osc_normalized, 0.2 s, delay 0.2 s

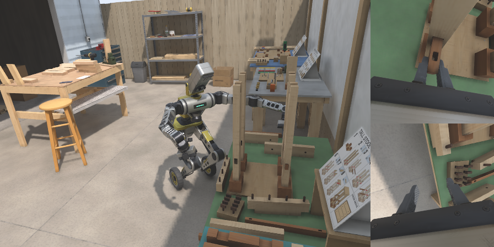R 623 -361 239, 21 35 -91, 65 65 40, 59. L 669 350 231, 46 -48 -75, -72 -69 0, 19. Base. Camera 1822 -1001 1107, -82 41 -40, 47 88 -7

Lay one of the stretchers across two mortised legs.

[0.000, 0.000, 0.000, 0.000, 0.000, 0.000, -0.07, 0.030, -0.032, 0.000, 0.000, 0.000, 0.000, 1.00, 0.000, 0.000, 0.000]
